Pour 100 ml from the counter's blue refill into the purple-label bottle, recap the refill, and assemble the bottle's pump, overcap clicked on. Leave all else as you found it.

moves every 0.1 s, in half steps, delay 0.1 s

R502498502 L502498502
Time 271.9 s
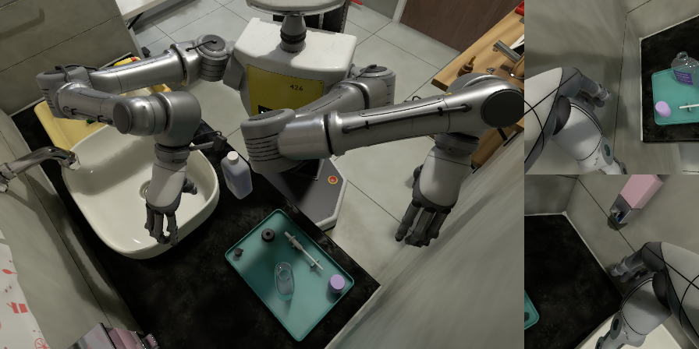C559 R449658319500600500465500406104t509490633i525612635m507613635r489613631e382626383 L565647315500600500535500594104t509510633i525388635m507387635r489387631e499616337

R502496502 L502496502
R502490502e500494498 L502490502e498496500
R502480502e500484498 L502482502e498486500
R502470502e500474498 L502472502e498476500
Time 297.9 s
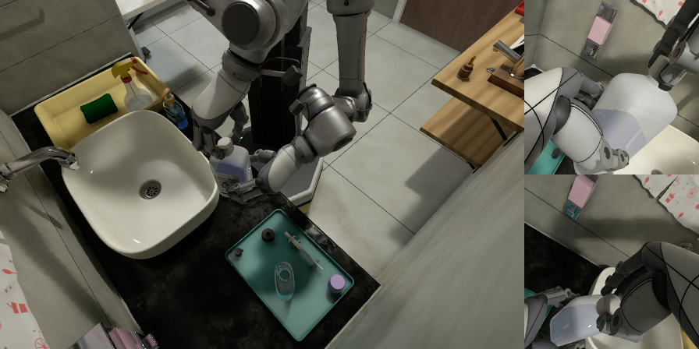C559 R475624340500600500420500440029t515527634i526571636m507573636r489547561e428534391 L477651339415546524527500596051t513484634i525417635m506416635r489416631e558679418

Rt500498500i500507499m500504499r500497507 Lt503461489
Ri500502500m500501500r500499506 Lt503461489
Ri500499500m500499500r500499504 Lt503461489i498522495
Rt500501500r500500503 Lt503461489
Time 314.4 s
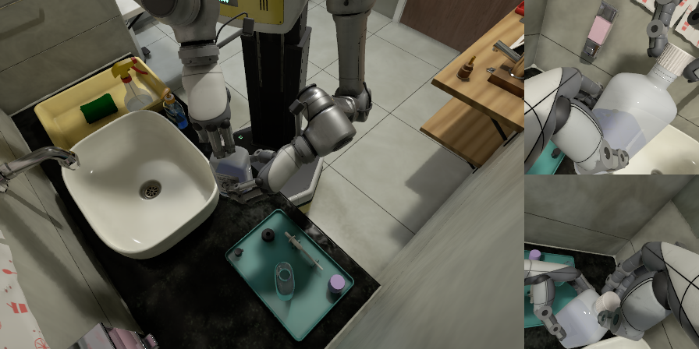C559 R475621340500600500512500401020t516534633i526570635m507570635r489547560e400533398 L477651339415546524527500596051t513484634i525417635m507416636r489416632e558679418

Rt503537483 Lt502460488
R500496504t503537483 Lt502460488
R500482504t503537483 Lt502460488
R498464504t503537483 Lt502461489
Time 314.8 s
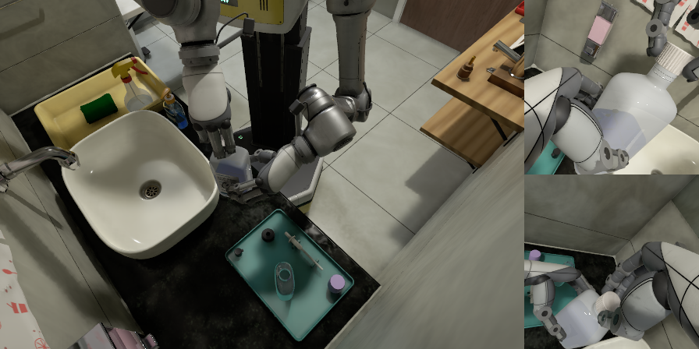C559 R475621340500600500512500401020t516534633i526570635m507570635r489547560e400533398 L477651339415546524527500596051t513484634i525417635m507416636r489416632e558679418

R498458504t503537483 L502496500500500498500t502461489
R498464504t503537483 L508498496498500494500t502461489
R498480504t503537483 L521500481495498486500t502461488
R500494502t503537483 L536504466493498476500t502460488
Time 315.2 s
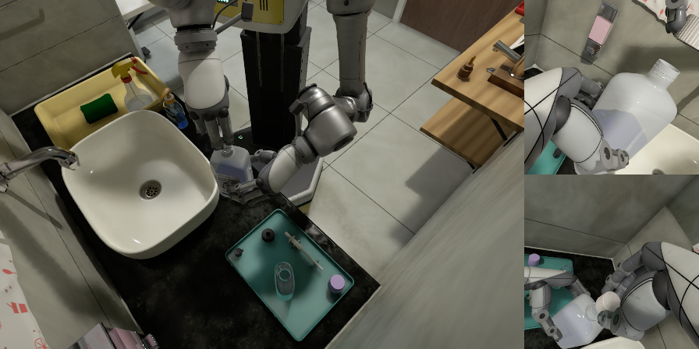C559 R475613341500600500512500401020t516534633i526570635m507570635r489547560e398530400 L478651338416549523527500596051t513484634i525417635m507416636r489416632e560678415

R502506504t503537483 L548510454492498468500t502460488
R504518508500502500500t503537483 L553512451490498463500t502460488
R509546515498506500500t502537483 L555516449490498463500t502461488
R515574523498508500500t502537483 L553516451490498463500t502461489
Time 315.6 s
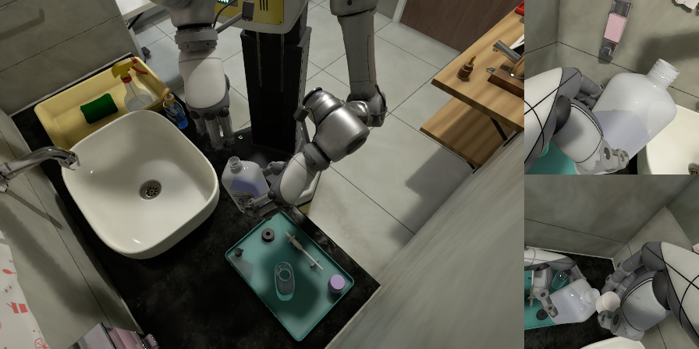C559 R476615341500600500511500401020t516534633i526570635m507570635r489547560e399531399 L487654329427566520526500597051t513484634i525417635m507416636r489416632e567674407

R517596525500508500500t502537483e540536466 L553518451490498461500t502461489
R517602523500508500500t502537483 L553520451488496461500t502460488
R515606523500510500500t502537483 L553520449488496461500t502461489
R515606523500510500500t502537483 L551522451490498461500t502461489
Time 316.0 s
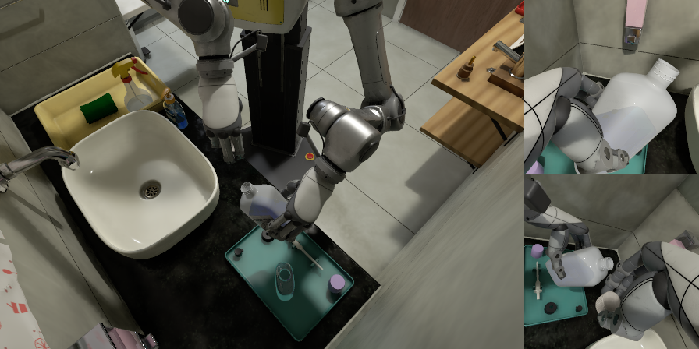C559 R480637345500600500505500400020t516534633i526570635m507570635r489547560e409540391 L501661317450586512524500597051t513484634i525417635m507416636r489416632e576665395

R513604521498510500500t502537483 L549522450490498461500t502461488
R511606519498510500500t502536483 L549524450490498461500t502461488
R511606519498510500500t502536483 L551524451490498461500t502461489
R511608517500510500500t502537483 L551526453492496462500t502460488m499512497
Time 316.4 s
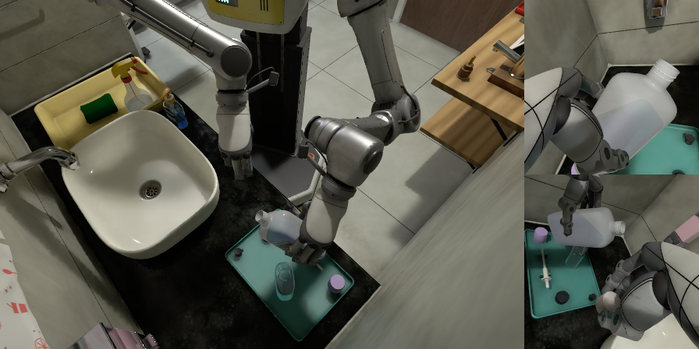C559 R482657348500600500498500400020t516534633i526570635m507570635r489547560e415552385 L511666306472596506523500597051t513484634i525417635m507416636r489416632e579660389

R509604513500508500500t503537483m498480490 L549526452492496462500t502460488
R505598510498508500500t503537483 L549528452490498461500t502461489
R502576508498506500500t503537483m499480490 L546532454490498461500t502461489
R500550508498504500500t503537483 L542534458490498463500t502461488
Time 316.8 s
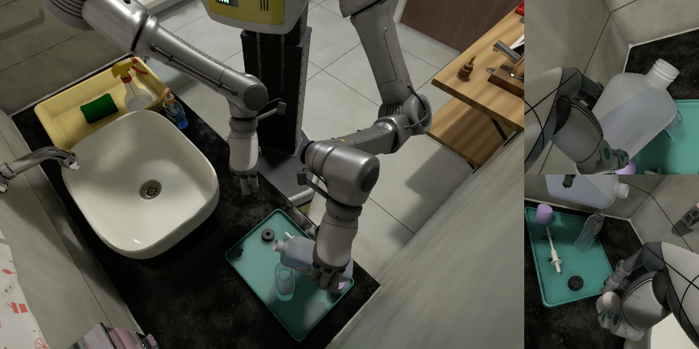C559 R484681351500600501491501400020t516534633i526570635m505569635r489547560e423573380 L525674294503600500521500598051t513484634i525417635m506416636r489416632e582654382

R500522504t503538482 L532528468493498472500t502461488
Rt503538482 L521520479495498480500t502460488
Rt502538482 L509508490497500488500t504458488i498525494m500515496r499506499
Rt502538483i497478492 L502500500t504458488
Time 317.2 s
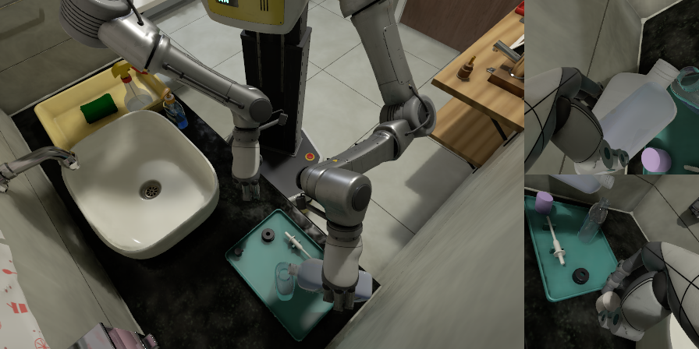C559 R485686351500600500490500401020t516534633i526570635m506570635r489547560e424576380 L532680287522597496519500598051t513484634i525417636m506416636r489416632e581652380

Rt502538483 Lt504458488
Rt502538483 Lt504458488
Rt502538483i496480492 Lt504459488
Rt502537483m499481491 Lt504459489
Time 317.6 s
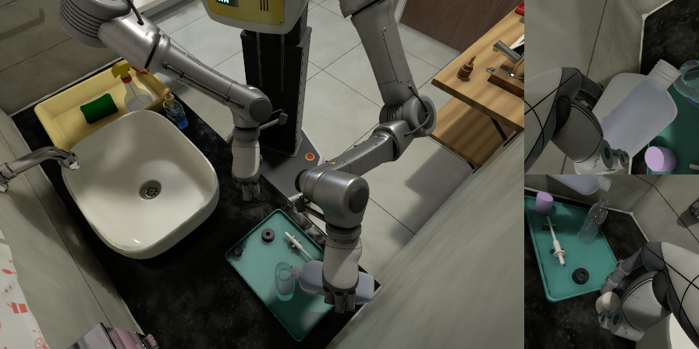C559 R484686351500600500490500401020t516533634i527569635m507569635r489547560e424576380 L532681287523597496519500598051t513484634i525417636m507416636r489416632e581652380

R498498502500502500500t502537484 L498494502t504460489i498524495
Rt502536484i496481493 L498492502t504460489
Rt502536484 Lt504460489i498523495
Rt502536484 Lt504460490m499514497
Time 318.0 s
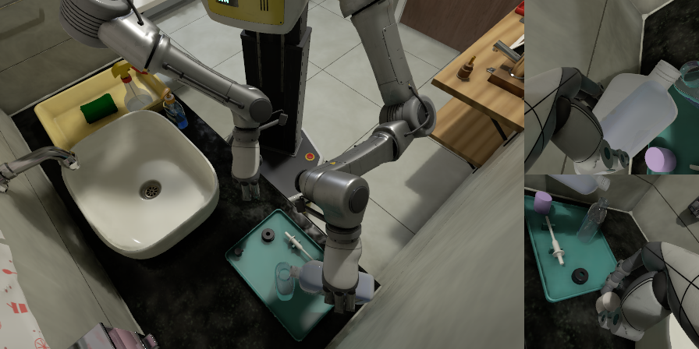C559 R484686351500600500489500401020t516533634i527569635m506569635r489547560e424576380 L532680287523597496519500598051t513484634i525418636m507417636r489416631e581652380

Rt502536484 Lt504461490r500505499
Rt502536484 Lt504461490i498522495
Rt502536484 Lt504462490m500513497
Rt502536484 Lt504462490
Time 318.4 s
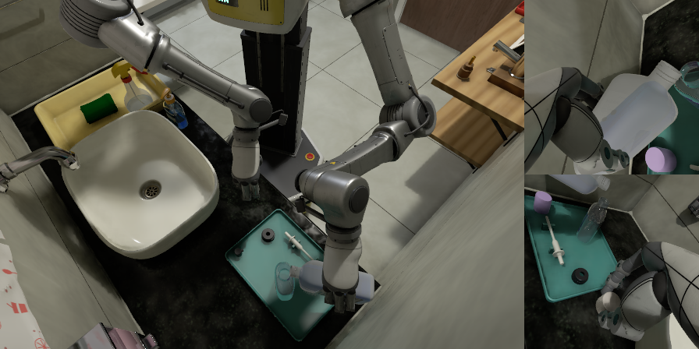C559 R484686351500600500489500401020t516533634i526569635m506569635r489547560e424576380 L532680287523597496519500598051t513485634i525418636m506417636r489417631e581652380

Rt502536484 Lt504462491
Rt502536484 Lt504462491
Rt502536484 Lt504462490
Rt502536484 Lt504462490
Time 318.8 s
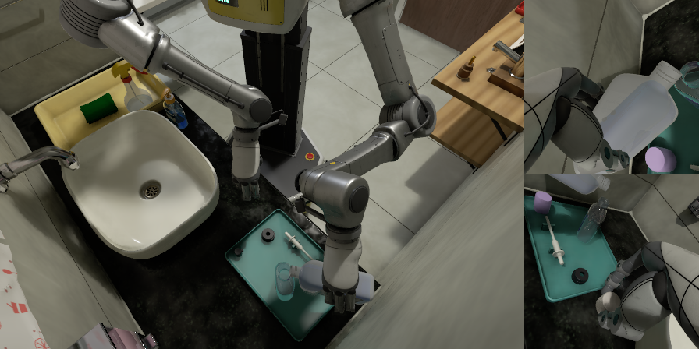C559 R484686351500600500489500401020t516533634i526569635m506569635r489547560e424576380 L532680287523597496519500598051t513485634i525418636m507417636r489417631e581652380

Rt502536484 Lt504462490
Rt502536484 Lt504460490i498522495
Rt502536484 Lt504460489m499514496
Rt502536484 Lt504460489i498523494
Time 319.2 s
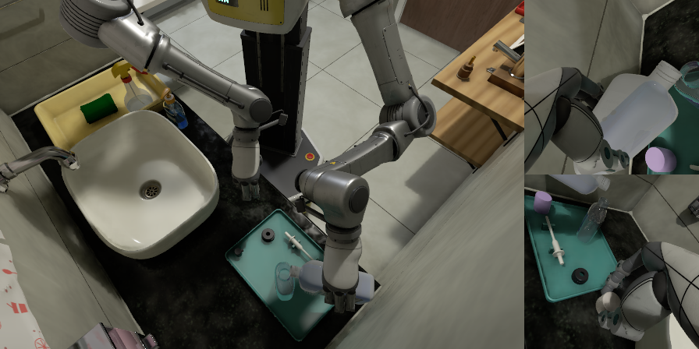C559 R484686351500600500489500401020t516533634i526569635m506569635r489547560e424576380 L532680287523597496519500598051t513485634i525418636m507417636r489417631e581652380

Rt502536484i496480492 Lt504460489
Rt502536484 Lt504460489
Rt502536484 Lt504459489
Rt502537483 Lt504459489
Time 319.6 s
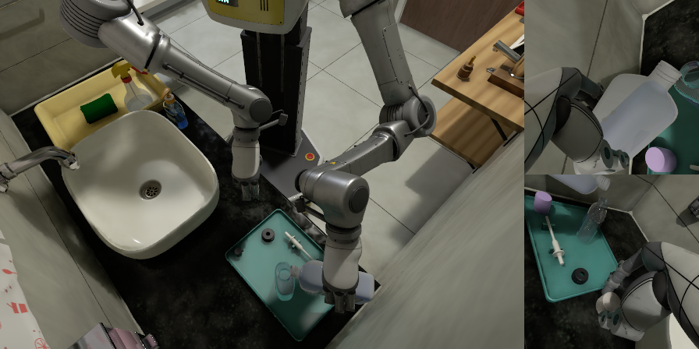C559 R484686351500600500489500401020t516533634i525570635m506569635r489547560e424576380 L532680287523597496519500598051t513485634i525418636m506417636r489417631e581652380

Rt502538483i498479492 Lt504459489
Rt502538483 Lt504459489
Rt501538483 Lt504459489
Rt501538483 Lt504459489
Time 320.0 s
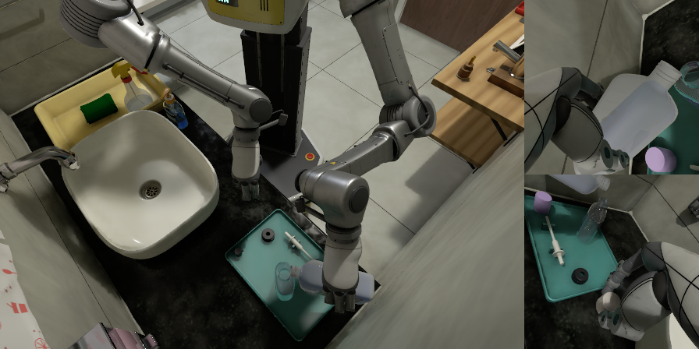C559 R484686351500600500489500401020t516533634i526569635m506569635r489547560e424576380 L532680287523597496519500598051t513485634i525418636m506417636r489417631e581652380

Rt501535485i497481493m500482492 Lt504459489
Rt499529489i497484495m500485494 L498496504498500498500t504459489
Rt498525491i497486495m500487495 L496496504498500494500t504459489
Rt498522493i497488496m500489496 L494498502498500492500t504459489
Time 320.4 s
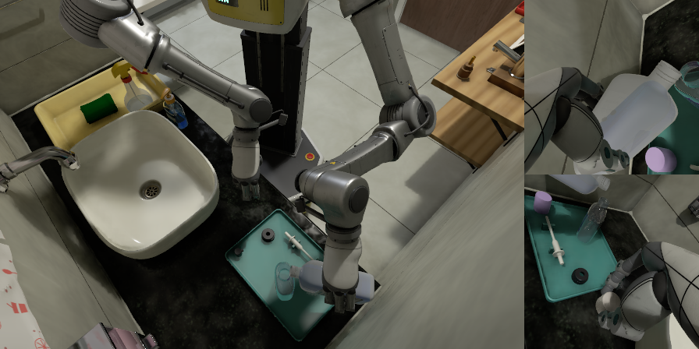C559 R484686351500600500489500401020t516533634i526569635m507569635r489547560e424576380 L532681287524597495519500598051t513485634i525418636m506417636r489417631e580652379

Rt498520493i498489496m500490495 L494496502497500490500t504459489
Rt498520494m500491496 L494498502497500488500t504459489
Rt498521493 L494498502497500488500t504459489
Rt498525491i498487496m500489495 L496496502498500492500t504459489
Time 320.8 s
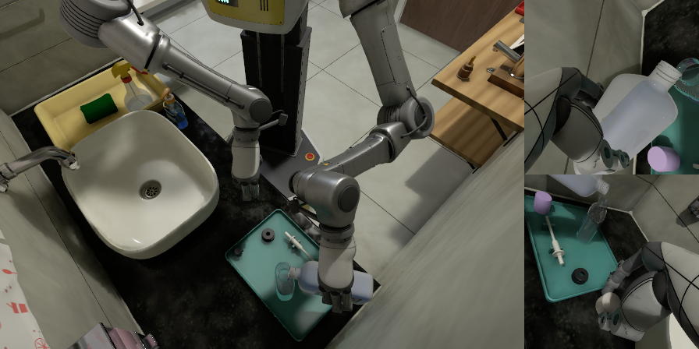C559 R484686351500600500489500401021t515532634i525569635m507569634r489547560e424576380 L531681287531595494519500598051t513485634i525418636m506417636r489417631e579652379

Rt499527490m500488495 L496496504498500496500t504459489
Rt499528490i498486496m499487495 Lt504459489
Rt499529489i498486495 L498496504500500498500t504459489
Rt499528490 Lt504459489
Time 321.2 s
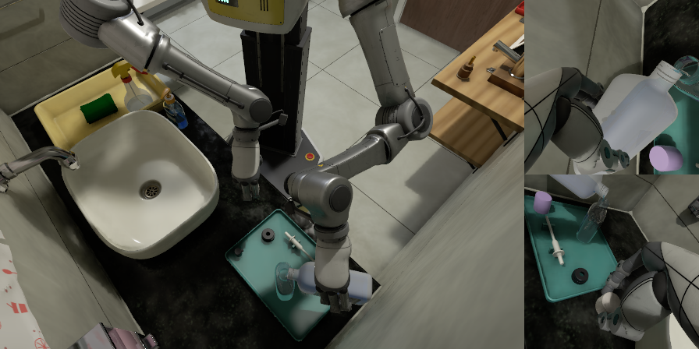C559 R484686351500600500489500401021t516532634i526569635m507569635r489547560e424576380 L531681287535594492519501598051t513485634i525418636m506417636r489417631e578652378

Rt499527490 Lt504459489
Rt499527490 Lt504459489
Rt499526491i497487496m500488495 Lt504459489
Rt499526491m500489495 Lt504459489
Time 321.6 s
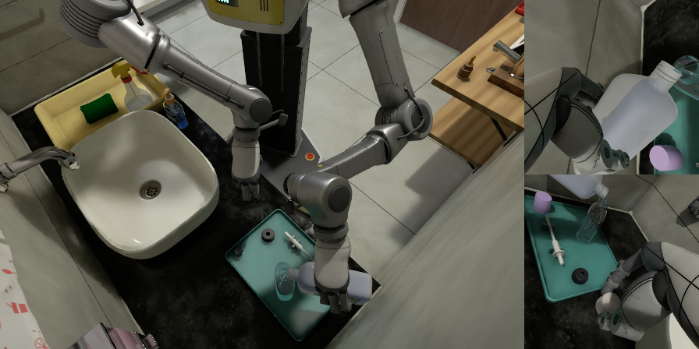C559 R484686351500600500489500401021t516532634i526569635m506569634r489547560e424576380 L531681287535593493519500598051t513485634i525418636m506417636r489417631e578652378

Rt498526491 Lt504459489
Rt498525491 Lt504459489
Rt498525492i498487496 Lt504459489
Rt498525492 Lt504459489
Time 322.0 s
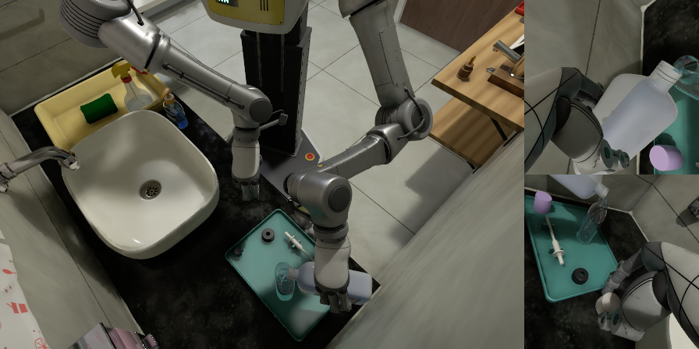C559 R484686351500600500489500401021t516532634i525569635m507569634r489547560e424576380 L531681287535593493519500598051t513485634i525418636m506417636r489417631e578652378

Rt498525492 Lt504459489
Rt498524492i499488496 Lt504459489
Rt498524492m500490496 Lt504459489
Rt498523492 Lt504459489
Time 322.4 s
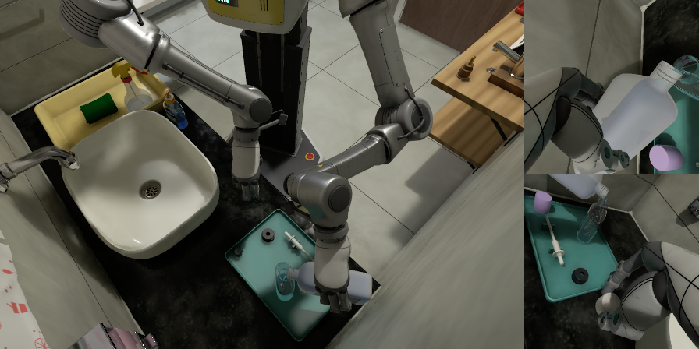C559 R484686351500600500489500401021t515532634i525569635m507569634r489547560e424576380 L531681287535593493519500598051t513485634i525418636m506417636r489417631e578652378

Rt498523492i498489496 Lt504459489
Rt498523492 L498492502500500498500t504459489
Rt498523492 Lt504459489
Rt498524492 Lt504459489
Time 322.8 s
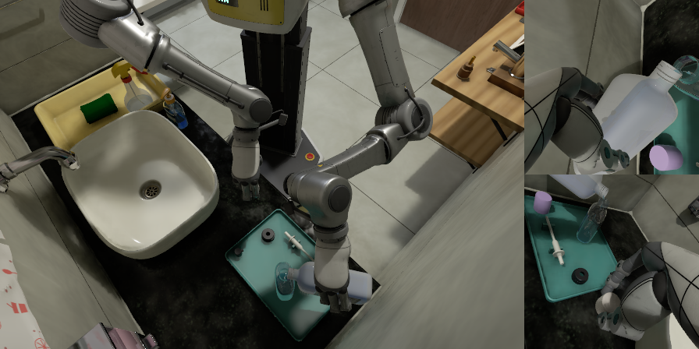C559 R484686351500600500489500401021t515532634i526569635m507569635r489547560e424576380 L531681286536593493519500598051t513485634i525418636m506417636r489417631e577652377

Rt498524491i498488496 Lt504459489
Rt498525491 L500494504498500498500t504459489
Rt498525491 Lt504459489
Rt498525491m500489495 L498494504t504459489
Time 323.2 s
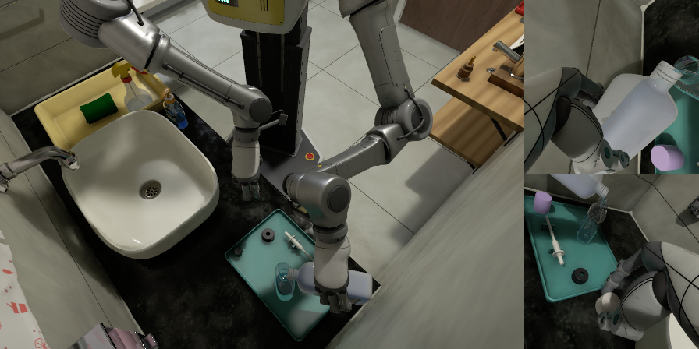C559 R484686351500600500489500401021t516532634i526569635m507569635r489547560e424576380 L531681286537593492519500598051t513485634i525418636m506417636r489417631e578652377

Rt498526491i497487496 L498494504500500498500t504459489
Rt498526491 Lt504459489
Rt498526491 L498494502t504459489
Rt498526491 L498492502t504459489
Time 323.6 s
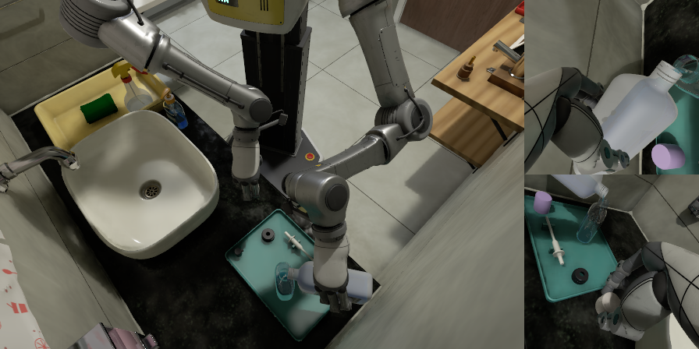C559 R484686351500600500489500401021t516532634i525569635m508570635r489547560e424576380 L531680287538592492519500598051t513485634i525418636m506417636r489417631e577652377

Rt498525491 L498492502498500498500t504459489
Rt498525491 Lt504459489
Rt498525491 Lt504459489
Rt498525491 Lt504459489
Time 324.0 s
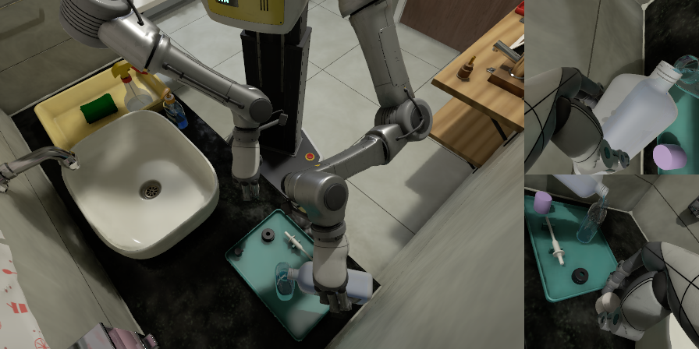C559 R484686351500600500489500401021t516532634i525569635m508569635r489547560e424576380 L531680286538592492519501598051t513485634i525418636m506417636r489417631e577652377

Rt498525491 Lt504459489
Rt498526491 Lt504459489
Rt498526491 Lt504459489
Rt498525491 Lt504459489
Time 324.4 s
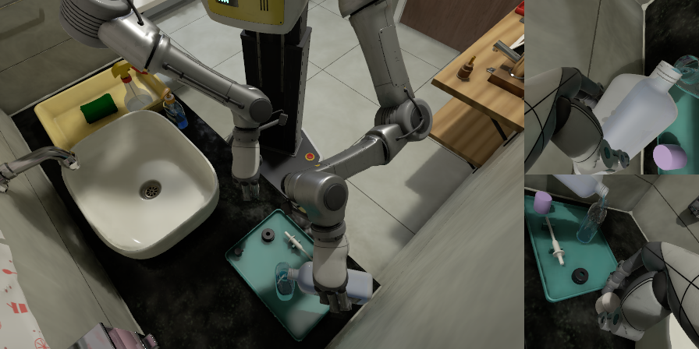C559 R484686351500600500489500401021t516532634i525569635m508569635r489547560e424576380 L531680286538592492519501598051t513485634i525418636m506417636r489417631e577652377

Rt498525491 Lt504459489
Rt498525491 Lt504459489
Rt498525491 L498494504t504459489
Rt498526491 L498494504500500498500t504459489
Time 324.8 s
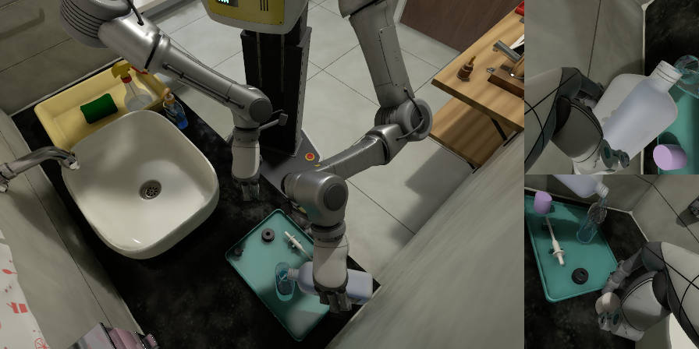C559 R484686351500600500489500401021t516532634i525569635m508569635r489547560e424576380 L531680286538592492519501598051t513485634i525418636m506417636r489417631e577652377

Rt498526491 Lt504459489
Rt498525491 L498494502500500498500t504459489
Rt498525491 Lt504459489
Rt498525491 L498492504t504459489
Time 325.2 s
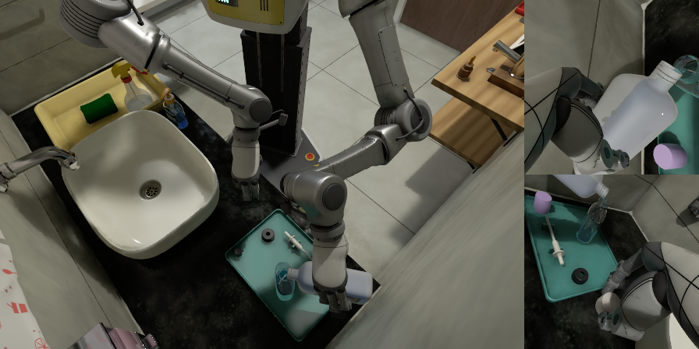C559 R484686351500600500489500401021t516532634i525569635m508569635r489547560e424576380 L531680286539592492519500598051t513485634i525418636m506417636r489417631e577652377

Rt498526491 L498494504498500498500t504459489
Rt498526491 L500494504t504459489
Rt498525491 Lt504459489
Rt498525491 Lt504459489
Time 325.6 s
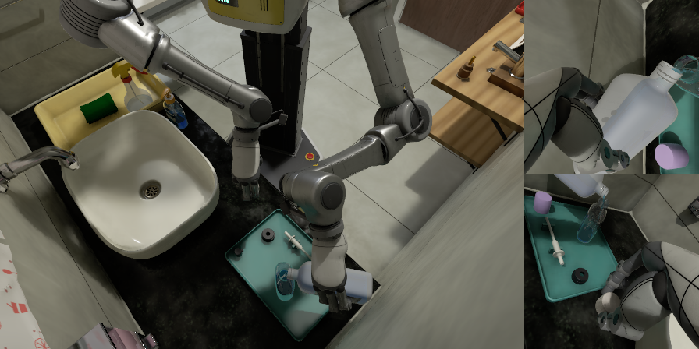C559 R484686351500600500489500401021t516532634i525569635m508570635r489547560e424576380 L531679287540591491519501598051t513485634i525418636m506417636r489417631e577652377

Rt498525491m499489496 L498494502t504459489
Rt498526491 Lt504459489
Rt498526491 Lt504459489
Rt498525491 Lt504459489
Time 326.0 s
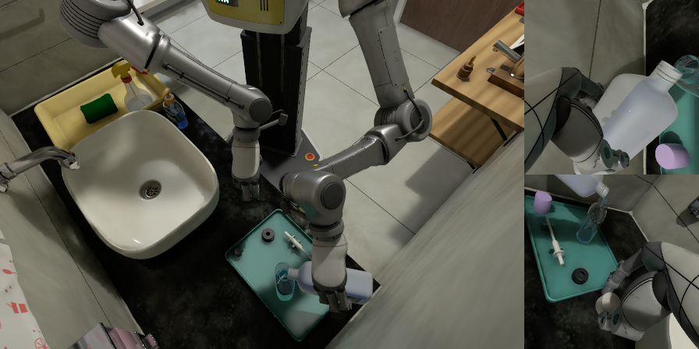C559 R484686351500600500489500401021t516532634i525569635m507570635r489547560e424576380 L531679286540591491519501598051t513485634i525418636m506417636r489417631e577651376

Rt498525491 Lt504459489
Rt498525491i499487496 Lt504459489
Rt498525491 Lt504459489
Rt498525491 L498496504500500498500t504459489
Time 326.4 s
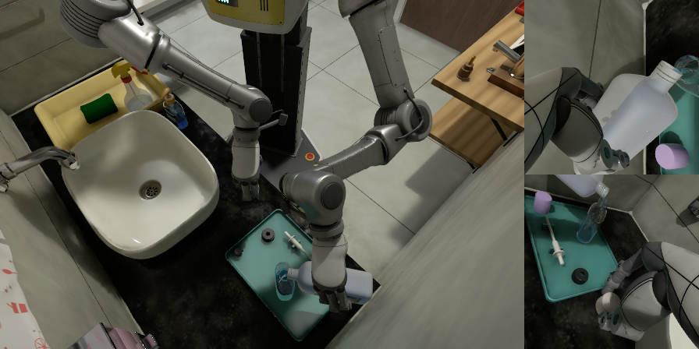C559 R484686351500600500489500401021t516532634i525569635m507570635r489547560e424576380 L531679286540591491519501598051t513485634i525418636m506417636r489417631e577651376

Rt498524492 Lt504459489
Rt498524492i497488496 L498494504t504459489
Rt498524492 Lt504459489
Rt498524492 Lt504459489
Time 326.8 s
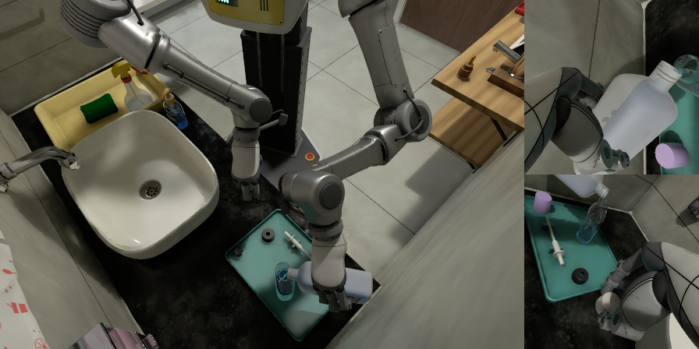C559 R484686351500600500489500401021t516532634i526569635m507570635r489547560e424576380 L531679287541591492519500598051t513485634i525418636m506417636r489417631e577651376

Rt498524492 Lt504459489
Rt498524492 L498494502500500498500t504459489
Rt498524492 Lt504459489
Rt498524492 Lt504459489
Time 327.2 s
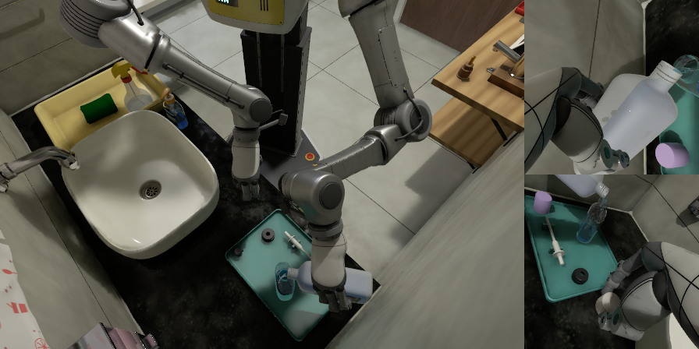C559 R484686351500600500489500401021t516532634i526569635m507570635r489547560e424576380 L531679287542590492519500598051t513485634i525418636m506417636r489417631e576651376

Rt498524492 Lt504459489
Rt498524492 Lt504459489
Rt498524492 Lt504459489
Rt498524492 Lt504459489
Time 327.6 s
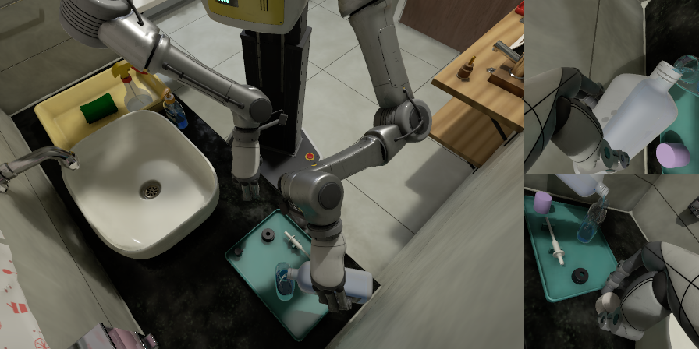C559 R484686351500600500489500401021t516532634i526569635m507570635r489547560e424576380 L531679287542590492519500598051t513485634i525418636m506417636r489417631e576651376

Rt498524492 Lt504459489
Rt498524492 Lt504459489
Rt498524492 Lt504459489
Rt498524492 Lt504459489
